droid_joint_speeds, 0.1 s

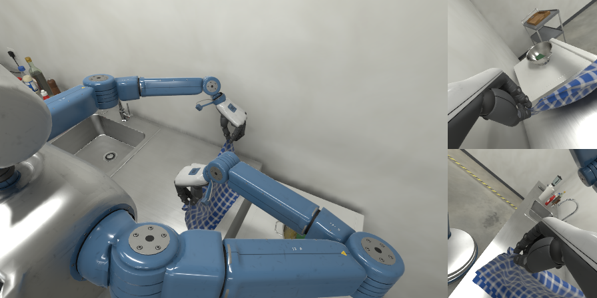R joints 66 61 -85 138 80 -52 -17, 424 -110 307, 1 0 -100, -1 100 0, 0, tips 26 57 177, 36 77 179, 8 66 176, -15 60 79, -31 60 72. L joints 79 15 -86 67 106 -58 -47, 806 -104 313, 0 -1 -100, -1 100 -1, 0, tips 22 -51 178, 36 -69 178, 12 -71 179, -14 -61 79, -31 -59 72. Torso joints 636. Camera -10 -437 1149, 63 29 -72, 45 -89 3

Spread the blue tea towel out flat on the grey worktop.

[-0.07, -0.44, -0.10, -0.11, -0.42, -0.10, 0.43, 1.00, 0.000, 0.000, 0.000, 0.000, 0.000, 0.000, 0.000, 0.000, 0.000, 0.000, 0.000, 0.000, 0.000, 0.000, 0.000, -0.18, 0.30, 0.09, 0.10, 0.17, 0.07, -0.34, 1.00, 0.000, 0.000, 0.000, 0.000, 0.000, 0.000, 0.000, 0.000, 0.000, 0.000, 0.000, 0.000, 0.000, 0.000, 0.000, 0.001]
